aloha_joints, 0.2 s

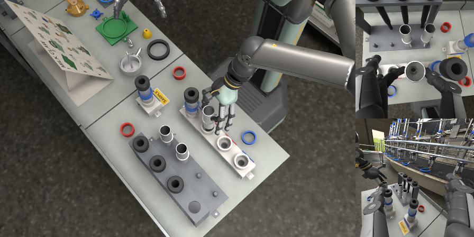R joints 4 29 22 137 -67 -2 143, 498 -150 399, 62 78 -7, 77 -60 22, 126, tips 0 -75 145, 23 74 147, 0 74 147, -23 74 147. L joints 112 49 -120 133 -60 -27 -111, 507 195 208, 50 -8 -86, -15 -99 0, 34, tips 0 27 144, 23 -78 145, 0 -25 146, -23 -78 144. Torso joints 831. Base. Camera 833 502 1256, -20 -32 -93, -76 65 -6
[1.946, 0.863, -2.096, 2.315, -1.050, -0.474, -1.941, 0.27, 0.000, 0.027, 0.144, 0.023, -0.078, 0.145, 0.000, -0.025, 0.146, -0.023, -0.078, 0.144, 0.074, 0.501, 0.386, 2.396, -1.161, -0.030, 2.501, 1.00, 0.000, -0.075, 0.145, 0.023, 0.074, 0.147, 0.000, 0.074, 0.147, -0.023, 0.074, 0.147, 0.831, 0.000, 0.000, 0.000]

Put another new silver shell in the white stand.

[1.920, 0.861, -2.118, 2.313, -1.024, -0.507, -1.955, 0.15, 0.000, 0.007, 0.138, 0.023, -0.078, 0.145, 0.000, 0.005, 0.134, -0.023, -0.078, 0.144, 0.077, 0.502, 0.385, 2.395, -1.161, -0.032, 2.503, 1.00, 0.000, -0.075, 0.145, 0.023, 0.074, 0.147, 0.000, 0.074, 0.147, -0.023, 0.074, 0.147, 0.830, 0.000, 0.000, 0.000]
